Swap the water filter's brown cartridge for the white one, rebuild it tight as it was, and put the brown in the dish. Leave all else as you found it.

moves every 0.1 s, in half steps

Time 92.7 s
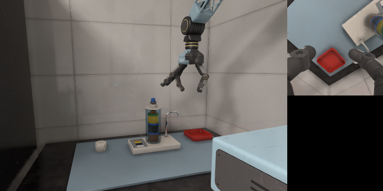C508 R553524474497600501412497547056t500455676i530623658m500534678r470623658e587396378

R454504519500528500500t500501500m500498500
R454504519502528501500t500510498i500499500m500483496r500499500
R456504517502528501500t500502500i500501499m500501500r500501499
R454502517502528501500t500505500i500502498m500503501r500502498
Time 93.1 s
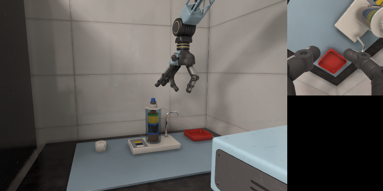C508 R544525478498600502423497563042t500462675i530621661m500527677r470621661e581399381

R452502516499528502500t500503501i500503497r500503497
R454502517499530502500t500503500i500505496r500505496
R456504517502530501500m500501500
R454502519502528501500
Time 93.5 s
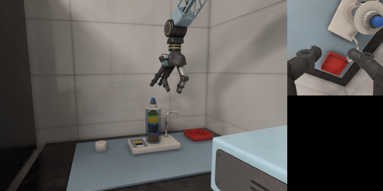C508 R535526481498600503437496578046t500464676i530623659m500533678r470623659e575401384

R452502518502528501500
R454502519502528501500
R454504517502528501500
R450504518502526501500
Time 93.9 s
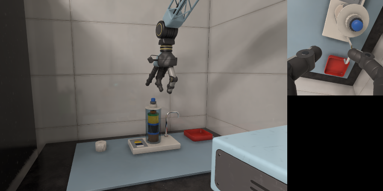C508 R526526484498600504452496588046t500464676i530624658m500533678r470624658e568405387

R449504520502522501500
R447504521502518501500
R445502521502514501500
R452504518500510500500
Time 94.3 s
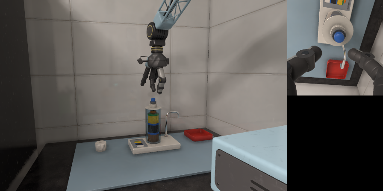C508 R514527489499600505465495594046t500464676i530624658m500533678r470624658e561409390

R461504514
R479502509
hold
R500498500
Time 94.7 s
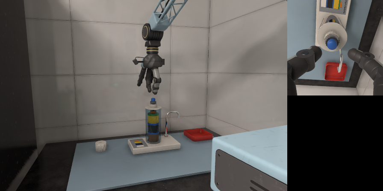C508 R510527491499600505466495594046t500464676i530624658m500533678r470624658e558412392

hold
hold
R505522497t500503500i500501499m500496500r500501499
R510542494t500505500m500495500
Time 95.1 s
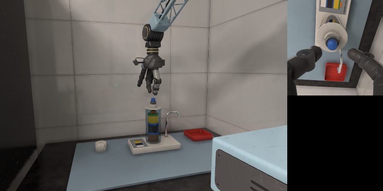C508 R511530490499600505466495594043t500465676i530623658m500532678r470623658e558412392

R509558496m500494500
R504552499t500505500m500495500
R501536498t500505500m500494500
Rt500505500m500495500
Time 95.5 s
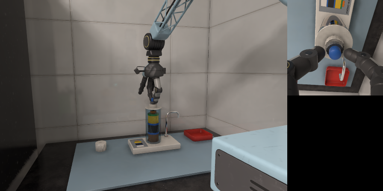C508 R512539490499600504466495594032t500470676i530623659m500526678r470623659e557415395

Rt500505500m500494500
Rt500505500m500494500
Rt500505500m500494500
Rt500505500m500494500
